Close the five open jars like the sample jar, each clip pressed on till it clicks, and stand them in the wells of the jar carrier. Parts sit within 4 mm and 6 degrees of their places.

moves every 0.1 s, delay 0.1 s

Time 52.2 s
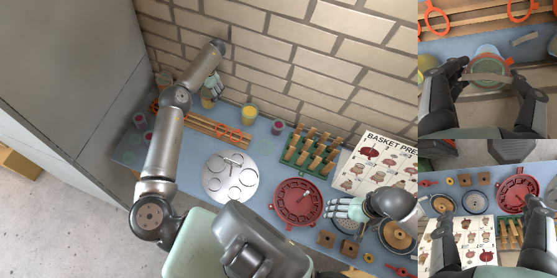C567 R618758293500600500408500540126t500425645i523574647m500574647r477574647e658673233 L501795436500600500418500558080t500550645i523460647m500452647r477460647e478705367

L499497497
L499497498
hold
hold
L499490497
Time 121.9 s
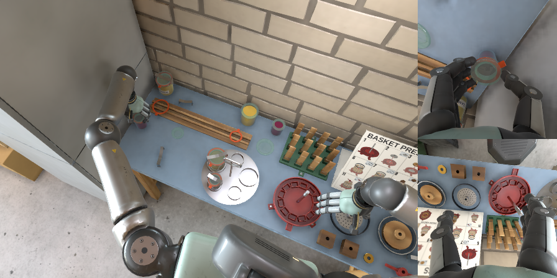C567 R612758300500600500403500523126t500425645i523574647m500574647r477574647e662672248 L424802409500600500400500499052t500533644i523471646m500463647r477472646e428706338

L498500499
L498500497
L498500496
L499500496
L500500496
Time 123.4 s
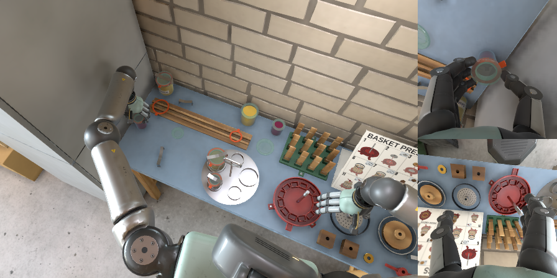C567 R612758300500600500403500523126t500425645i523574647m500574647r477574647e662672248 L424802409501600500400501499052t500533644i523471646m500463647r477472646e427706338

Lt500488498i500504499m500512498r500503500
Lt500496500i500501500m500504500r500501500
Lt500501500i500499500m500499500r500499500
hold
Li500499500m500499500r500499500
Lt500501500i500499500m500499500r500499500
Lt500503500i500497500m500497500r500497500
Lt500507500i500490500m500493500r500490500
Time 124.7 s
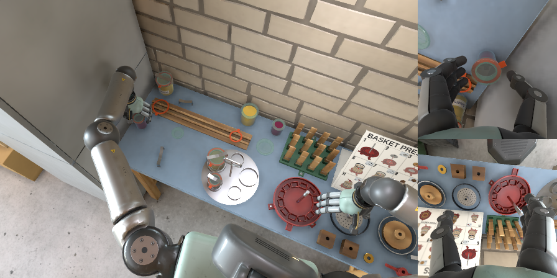C567 R612758300500600500403500523126t500425645i523574647m500574647r477574647e662672248 L424802409500600500400501499079t500547645i523454646m500450646r477454646e427706338

Lm500502500
L500498499m500503500
L500491499
L502483499
L507475500500499501500
L512471500e507484503
L514475501500499500500e511485503
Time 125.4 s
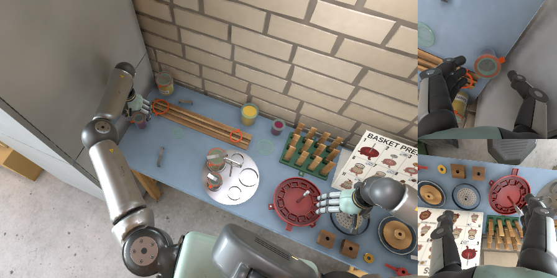C567 R612758300500600500403500523126t500425645i523574647m500574647r477574647e662672248 L425796409500600500400500498078t500548645i523453646m500453646r477453646e426703337

L512482502
L507491500
hold
hold
hold
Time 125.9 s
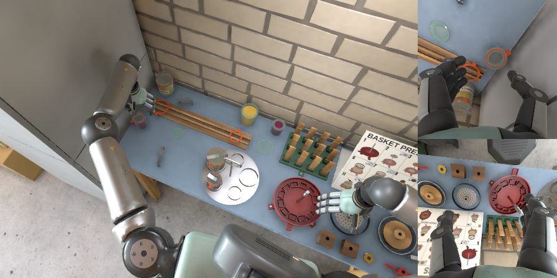C567 R612758300500600500403500523126t500425645i523574647m500574647r477574647e662672247 L430788410500600500400500497078t500548645i523453646m500453646r477453646e428697338

hold
hold
L501500499
hold
hold
L500499498500499500500
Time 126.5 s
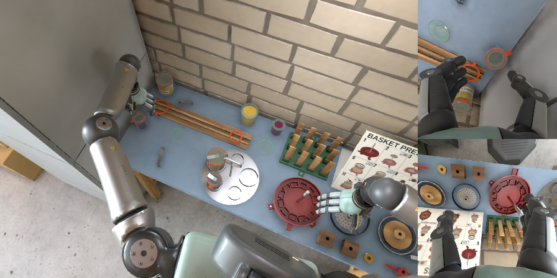C567 R612758300500600500403500523126t500425645i523574647m500574647r477574647e662673247 L430789410500600500400500497078t500548645i523453646m500453646r477453646e429698338

hold
L500499498500500500500 B503500495
B512499481
B522497463
B529496451
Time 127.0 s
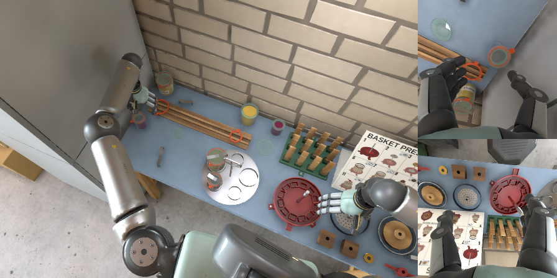C567 R613757299500600500403500524126t500425645i523574647m500574647r477574647e663672246 L431788412500600500400500498078t500548645i523453646m500453646r477453646e432698342

B530496450
B525496460
B513498479
hold
hold
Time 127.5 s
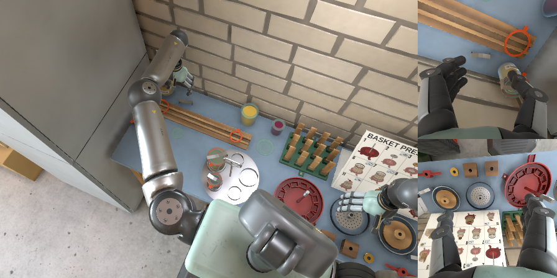C567 R630758298500600500408500539126t500425645i523574647m500574647r477574647e669673237 L469789438499600499401499514078t500548645i523453646m500453646r477453646e454698366

hold
hold
hold
hold
hold
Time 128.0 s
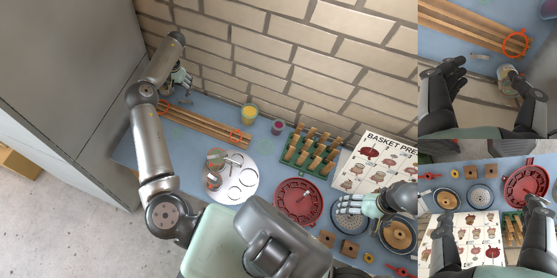C567 R628758297500600500408500539126t500425645i523574647m500574647r477574647e669672237 L468789437500600500401500514078t500548645i523453646m500453646r477453646e455698366

hold
hold
L505502499
L512507500
L515515500
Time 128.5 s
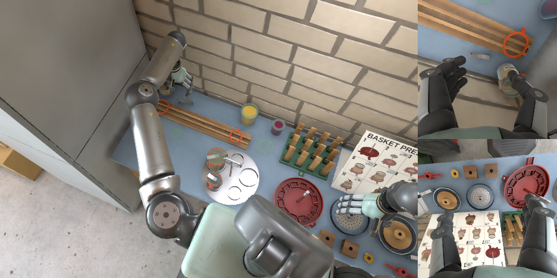C567 R628757297500600500408500539126t500425645i523574647m500574647r477574647e669673237 L468789437500600500401500514078t500548645i523453646m500453646r477453646e455698366

L513523500
L508528499500499500500
L503529499
L501524498501499500500
L500517498501499500500
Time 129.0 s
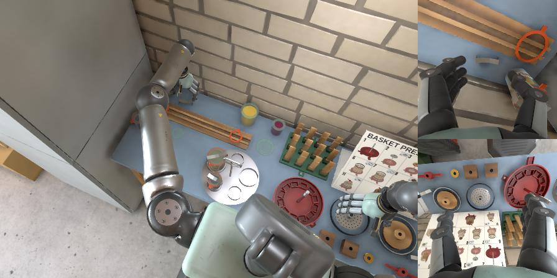C567 R629758297500600500408500539126t500425645i523574647m500574647r477574647e669673237 L474801438500600500401500513078t500548645i523453646m500453646r477453646e461706368

L499507499
hold
L500499498
hold
hold
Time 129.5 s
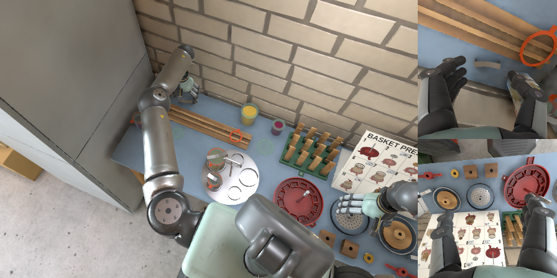C567 R629758297500600500408500539126t500425645i523574647m500574647r477574647e669673237 L474806437500600500401500512078t500548645i523453646m500453646r477453646e461709368

hold
hold
L500498499
hold
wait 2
L501507500
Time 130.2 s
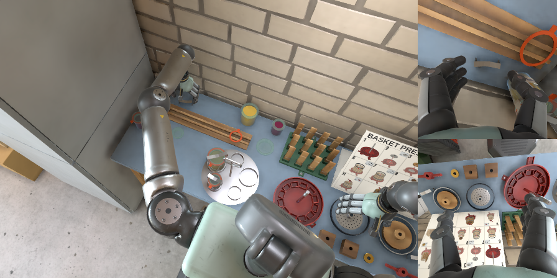C567 R628758297500600500408500539126t500425645i523574647m500574647r477574647e669673237 L474806438500600500401500512078t500548645i523453646m500453646r477453646e461708368

L501515501500501500500
L501521500
L500520499
L500516498
L499511498
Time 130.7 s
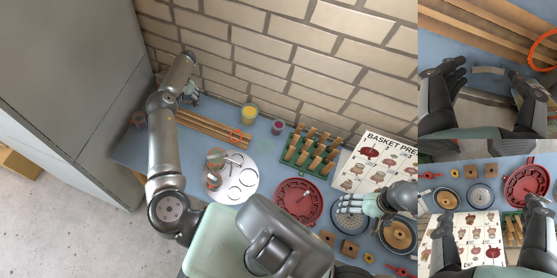C567 R629758297500600500408500539126t500425645i523574647m500574647r477574647e669673237 L474815438500600500401500513078t500548645i523453646m500453646r477453646e466714369

hold
L500501498
L500499498
hold
hold
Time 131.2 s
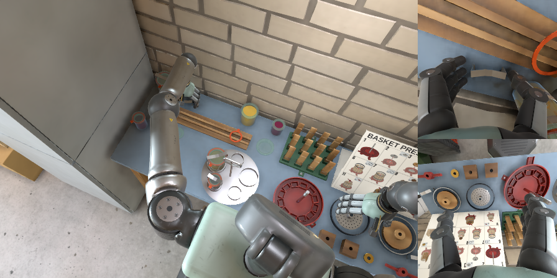C567 R629758297500600500408500539126t500425645i523574647m500574647r477574647e669673237 L474818438500600500401500513078t500548645i523453646m500453646r477453646e467717368

Lt500499500i500502500m500502500r500502500
Lt500495500i500506500m500506500r500506500
Lt500492500i500509500m500509500r500509500
Lt500489500i500511500m500511500r500511500
Lt500495500i500505500m500505500r500505500
Lt500496500i500505500m500505500r500505500
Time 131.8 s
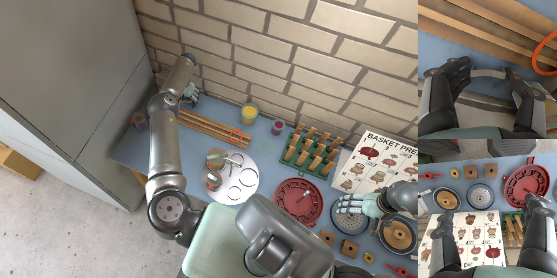C567 R629758297500600500408500539126t500425645i523574647m500574647r477574647e669673237 L474818438500600500401500513064t500542645i523461646m500461646r477461646e467717368

Lt500499500i500501500m500501500r500501500
Lt500494499i500502500m500504500r500502500
Lt500490499i500504500m500506500r500504500
Lt500489498
Lt500489498i500505499m500509499r500506499
Lt500490498i500505499m500512498r500505499
L500498498t500491499
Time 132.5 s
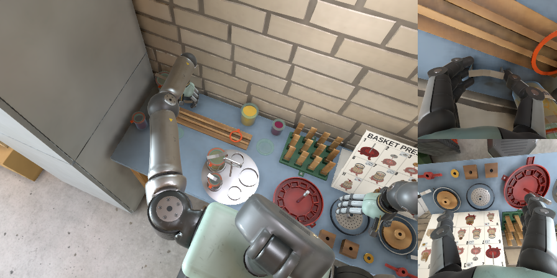C567 R628758297500600500408500539126t500425645i523574647m500574647r477574647e669673237 L474818438500600500401500513059t500537644i523468646m500461647r477468646e467717368

L500492498t500493499i500502500m500510499
L498485498t500495500i500499501r500499501
L491480493500503500500t500496500m500508500r500498501
L481478488500506500500t500497500i500498500
L471478482500511499500t500498500i500498500m500507499r500498500
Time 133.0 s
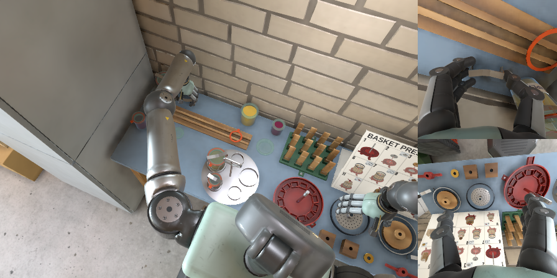C567 R629758297500600500408500539126t500425645i523574647m500574647r477574647e669673237 L473813438500600500401500514059t500537645i523470646m500461647r477470646e462713368

L465481479499515499500m500507499
L464483479499517500500e464481488
L467485480500517500500t500495500i500501500m500509499r500501500
L469486481500517500500t500491499i500502500m500510499r500502500
L470488481499517500500t500490499r500503500e472497485
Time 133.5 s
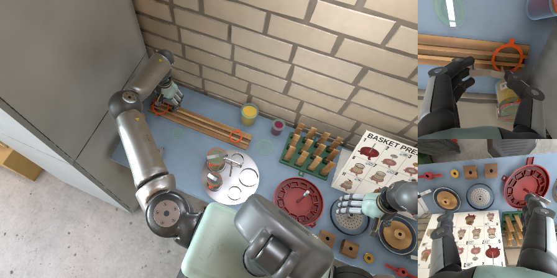C567 R628757297500600500408500539126t500425645i523574647m500574647r477574647e669672237 L457804428500600500407500538059t500539645i523469646m500461647r477468646e440702360

L469487481499518500500m500510499
L468487481500518500500t500493499m500508499r500500499
L467486481500517500500t500496499i500499500m500508499r500499500
L466486480500517500500t500497499i500498500m500507499r500498500
L468486481500515500500t500498499r500497500
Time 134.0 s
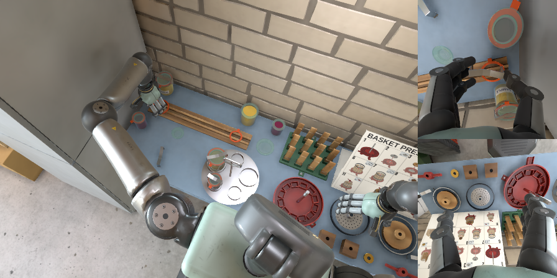C567 R628757297500600500408500539126t500425645i523574647m500574647r477574647e669672237 L439796417500600500427500568059t500537645i523470646m500461647r477470646e424699349

L472488482500511500500t500498500i500498500r500498500
L479491486499507500500t500496500i500499500m500509499r500499500
L485493491499505500500t500492499i500502500m500510499r500502500
L493496495t500488499i500504500m500511499r500504500
hold
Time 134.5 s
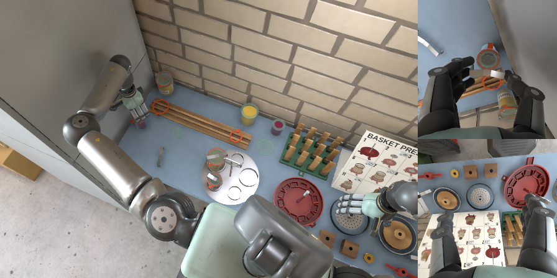C567 R628757297500600500408500539126t500425645i523574647m500574647r477574647e669672237 L425791409501600500441501581059t500539645i523468646m500462647r477468646e414700340

Lt500490499m500510499r500502500
Lt500494499i500499500m500509499r500499500
Lt500497499i500497500m500508499r500497500
L499505499501500501500t500498499
L498512499t500498500i500497500
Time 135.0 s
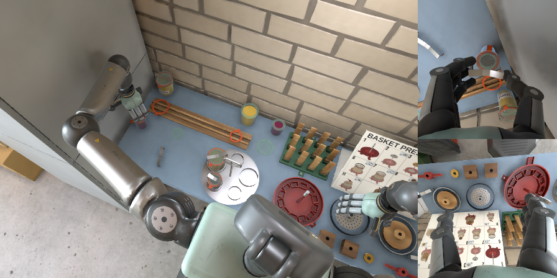C567 R628758297500600500408500539126t500425645i523574647m500574647r477574647e669672237 L425791409500600500442501581059t500537645i523470646m500461647r477470646e414700339

L499516498t500498500m500507499r500498500
L500516498t500495500i500499500m500509499r500500501
L500513499t500492499i500502500m500510499r500502500
L500508499t500489499i500503500m500511499r500503500
L500503498
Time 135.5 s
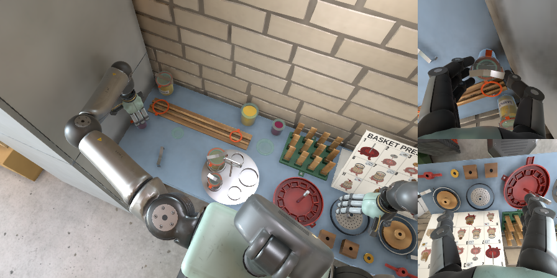C567 R628758297500600500408500539126t500425645i523574647m500574647r477574647e669672237 L424800409500600500442500581059t500538645i523469646m500462647r477469646e415702340

Lt500492499m500509499
Lt500495499i500499500m500509499r500499500
L501499499t500497499m500508499r500498500
Lt500498500m500506500
Lt500499500i500501500m500502500r500501500
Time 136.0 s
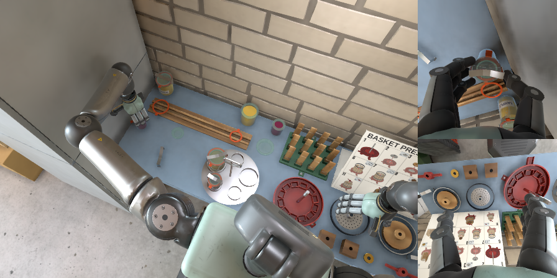C567 R628758297500600500408500539126t500425645i523574647m500574647r477574647e669672237 L424800409500600500442500581059t500538645i523470646m500461647r477470646e415702340

Lt500499500i500501500m500499500r500501500
Lt500499500i500499500
Lt500501500m500499500r500499500
Li500498500m500499500r500498500
Lt500503500i500497500m500497500r500496500
Lt500507500i500491500m500493500r500491500
Lt500508500i500488500m500493500r500488500
Lt500505499m500496499
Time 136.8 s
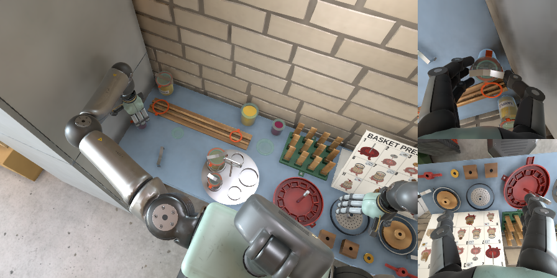C567 R628758297500600500408500539126t500425645i523574647m500574647r477574647e669672237 L424800409500600500442500581064t500540645i523468646m500458647r477468646e415702340

hold
Lt500499500m500502500
L500498499t500499500
L500494499m500503500
L500490498
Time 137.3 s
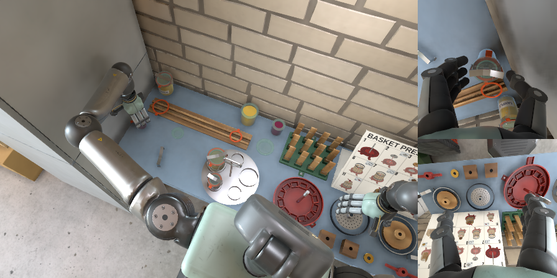C567 R628758297500600500408500539126t500425645i523574647m500574647r477574647e669672237 L424800409500600500442500581073t500545645i523457646m500454647r477457646e415702340

L501488497
L501489496500501500500m500501500
L502491497
L501494498
L500496499
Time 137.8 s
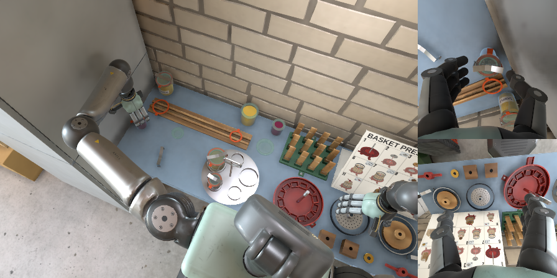C567 R628757297500600500408500539126t500425645i523574647m500574647r477574647e669672237 L424796408500600500442500582071t500545645i523457646m500456646r477457646e413701339

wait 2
Lt500498500i500502500m500502500r500502500
Lt500495500i500506500m500505500r500506500
Lt500491500i500509500m500509500r500509500
Lt500489500i500511500m500511500r500511500
Lt500488500i500512500m500512500r500512500
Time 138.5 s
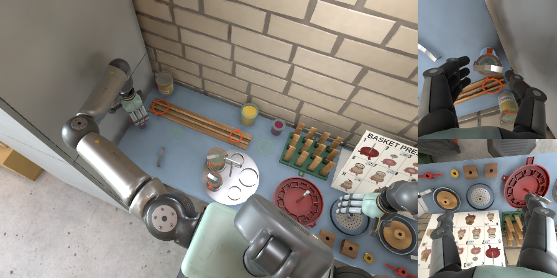C567 R628758297500600500408500539126t500425645i523574647m500574647r477574647e669672237 L424795408500600500442500582064t500542645i523462646m500460646r477461646e413701339

Lt500488500i500510500m500511500r500510500
Lt500491498i500504499m500505499r500504499
Lt500499500i500500501m500501500r500500501
Lt500499500i500502500m500502500r500502500
Lt500494499i500503500m500503500r500503500
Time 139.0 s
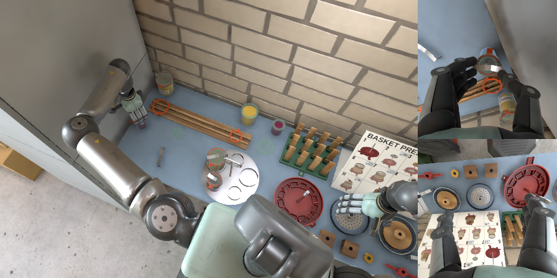C567 R628758297500600500408500539126t500425645i523574647m500574647r477574647e669672237 L424795408500600500442500582039t500529644i523472646m500472646r477472646e413701339

Lt500480494i500511497m500510498r500510497
Lt500499500i500501500m500501500r500502500
L501499499t500494499i500505500m500504500r500505500
L501504499t500509503i500496501m500497501r500497501
L500509499t500506502
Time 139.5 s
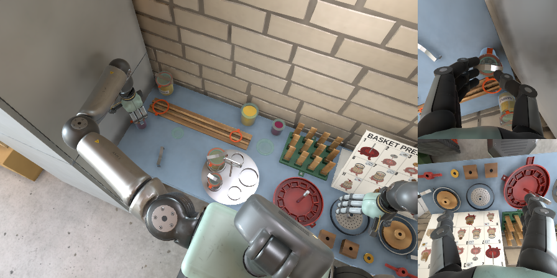C567 R628757297500600500408500539126t500425645i523574647m500574647r477574647e669672237 L424795408500600500442500582025t500520643i523478646m500477646r477478646e413701339

L500510499i500497501r500497501
L500509499
L500511498t500504501m500498501
L500513499m500497502
Lt500504502m500496502
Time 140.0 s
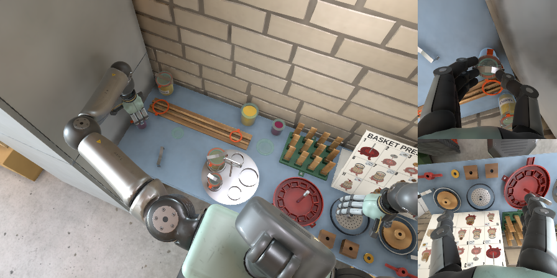C567 R629758296500600500408500539126t500425645i523574647m500574647r477574647e669672237 L425798408499600501442499582029t500524644i523475647m500478645r477475647e414702340

L499512499t500505503m500495503
hold
Lm500494503
Lt500506503m500493503
L499514499
L499516499t500507503m500492504
hold
Lt500508503m500491504
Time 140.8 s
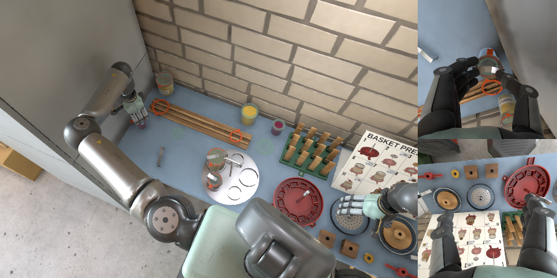C567 R629758296500600500408500539126t500425645i523574647m500574647r477574647e669672237 L425798408499600502442498581029t500524644i523475647m500478645r477475647e414702340

Lt500508503m500490504
Lt500508503m500489504
L498515499t500510503i500499500m500487504r500499500
L498508500t500514503i500495500m500482504r500495500
L498500500t500520502i500492500m500477503r500492500
L499496500t500526502i500489500m500470502r500489500
L499495499t500530500i500488500m500467499r500488500
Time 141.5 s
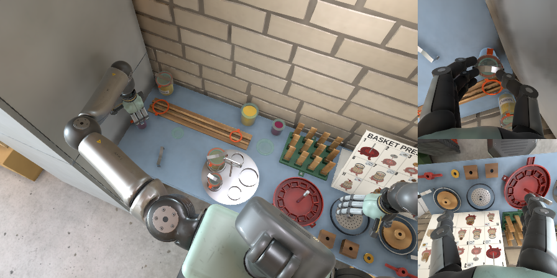C567 R629758297500600500408500539126t500425645i523574647m500574647r477574647e669673237 L425797409499600501442499582035t500527645i523471647m500474647r477471647e414702340

L499494497t500513499i500488500m500476497r500488500
L500494497t500503498i500490500m500497498r500490500
L501496498t500496499m500508500
Lm500512500
L501501500
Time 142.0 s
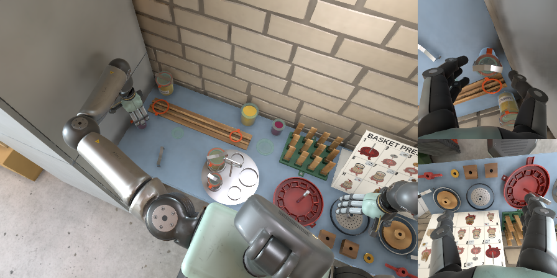C567 R628757297500600500408500539126t500425645i523574647m500574647r477574647e669672237 L424795408500600500442500582088t500550645i523457647m500445646r477457647e414701339

L500502499
L500504498
L500506498
L500508498
L500510498
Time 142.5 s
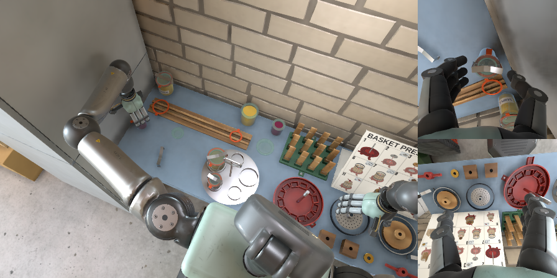C567 R628757297500600500408500539126t500425645i523574647m500574647r477574647e669672237 L424797409500600500442500582075t500547645i523455647m500454647r477455647e414702340

L501511499
L501510499
L500507499
L500505499
hold
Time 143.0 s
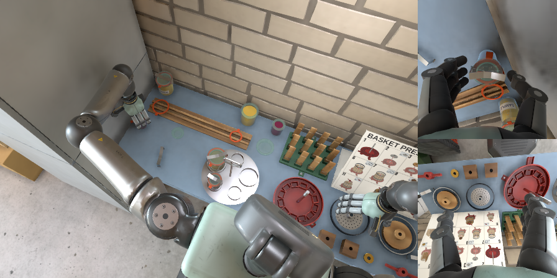C567 R628757297500600500408500539126t500425645i523574647m500574647r477574647e669672237 L424803409500600500442500582075t500547645i523455647m500455647r477455647e415703341

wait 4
L501499499
hold
hold
hold
Lt500498500i500503500m500504500r500503500
Lt500495500i500506500m500507500r500507500
Lt500491500i500510500m500510500r500510500
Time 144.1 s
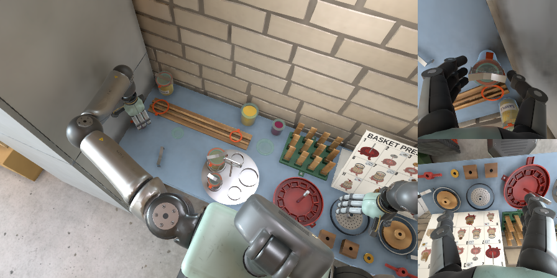C567 R628757297500600500408500539126t500425645i523574647m500574647r477574647e669672237 L424804409500600500442500582074t500547645i523455647m500455647r477456647e415704341

Lt500490500i500511500m500511500r500511500
Lt500489500i500512500m500512500r500512500
Lt500496500i500505500m500499500r500505500
Lt500501500i500506500r500506500
Lt500497499i500501499m500503499r500501499
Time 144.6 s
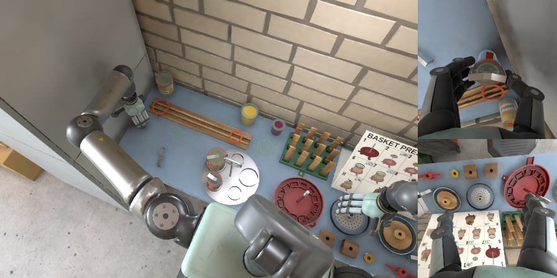C567 R628757297500600500408500539126t500425645i523574647m500574647r477574647e669672237 L424804409500600500442500582060t500539645i523469647m500462647r477470647e415704341

Lt500492499i500504499m500507499r500503499
Lt500486498i500505499m500510499r500505499
Lt500486498i500505499r500505499
Lt500486497i500506499m500511499r500505499
Lt500486497m500512499r500505499
hold
L501497498
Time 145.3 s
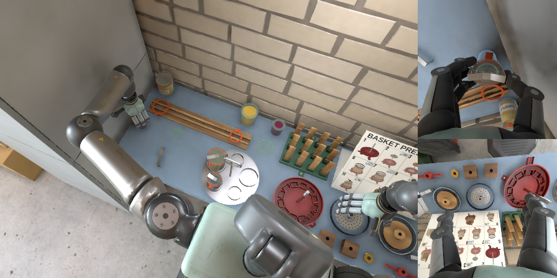C567 R628757297500600500408500539126t500425645i523574647m500574647r477574647e669672237 L424804409500600500442500582058t500537645i523472646m500461647r477473646e415704341

L500495498
L500492499
L501488499
L501486498
L501486499
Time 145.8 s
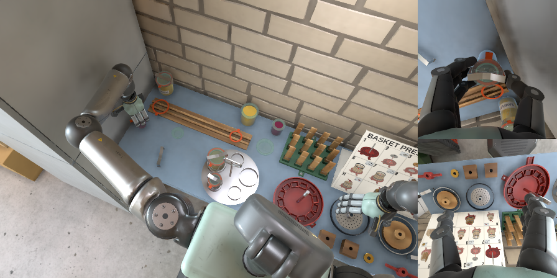C567 R628757297500600500408500539126t500425645i523574647m500574647r477574647e669672237 L424801409500600500442500582058t500537645i523472646m500461647r477473646e414703340

L501489499
hold
L500497498
hold
hold
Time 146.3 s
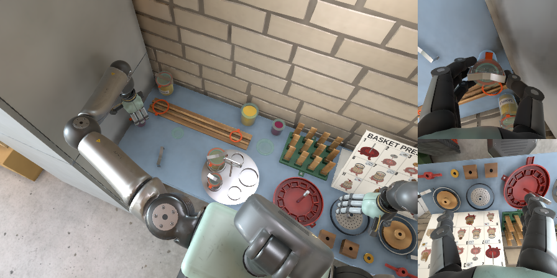C567 R628757297500600500408500539126t500425645i523574647m500574647r477574647e669672237 L424798409500600500442500582058t500537645i523472646m500461647r477473646e414702340

hold
L501490499
L502482498
L510475496
L521473494500501500500
L536477491500503500500
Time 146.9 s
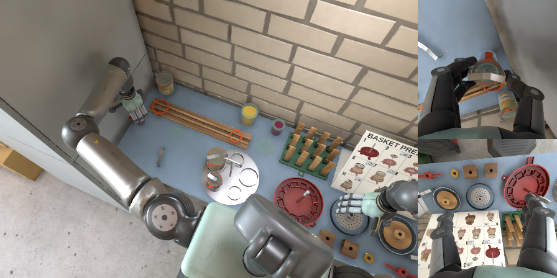C567 R628757297500600500408500539126t500425645i523574647m500574647r477574647e669672237 L426792408500600500442500582058t500537645i523472646m500461647r477473646e413701338

L546484487500503500500
L552491485499503500500e509492509
L553496486499504500500e513491513
L554498486500505500500e514494514
L552498485500505499500e515494514
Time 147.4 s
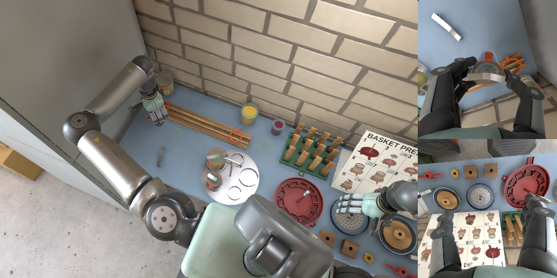C567 R628758297500600500408500539126t500425645i523574647m500574647r477574647e669672237 L450785403499600500447500585058t500537645i523472646m500461647r477473646e416698341

L552498485500505499500e520492517
L552498485500505500500
L553498485500505500500
L554498485500505499500e532488521
L553498486499505499500e534485520
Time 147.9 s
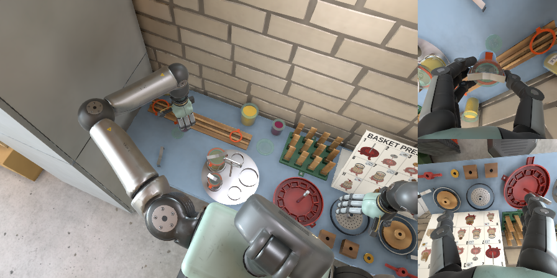C567 R628758297500600500408500539126t500425645i523574647m500574647r477574647e669672237 L479785397499600501455499590058t500537645i523472646m500461647r477473646e426695351

L552497486500505499500e536488519
L552498485500505500500e539493519
L552499484500505500500e541495518
L551501480500505499500e540497515
L548503476500504499500
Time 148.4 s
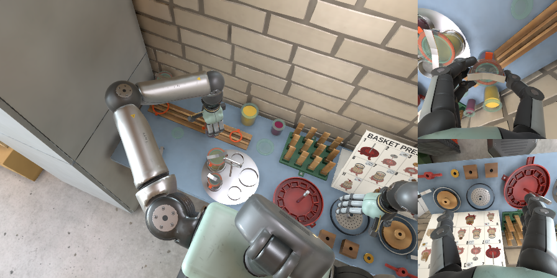C567 R628758297500600500408500539126t500425645i523574647m500574647r477574647e669672237 L508785390499600500464499593058t500537645i523472646m500461647r477473646e446689361

L543506470500504500500
L536510466500504500500
L527512464500503499500
L518511467500502499500
L510509473
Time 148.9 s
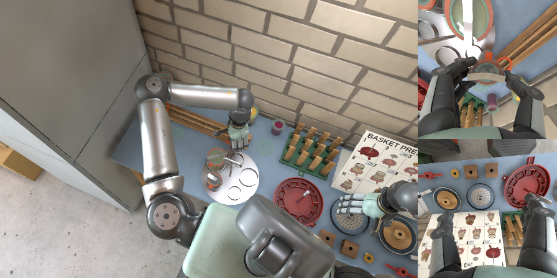C567 R629758297500600500408500539126t500425645i523574647m500574647r477574647e669673237 L529790376499600500470499596058t500537645i523472646m500461647r477473646e463691367

L505506482500501500500
L502503490
Le503497500
hold
hold
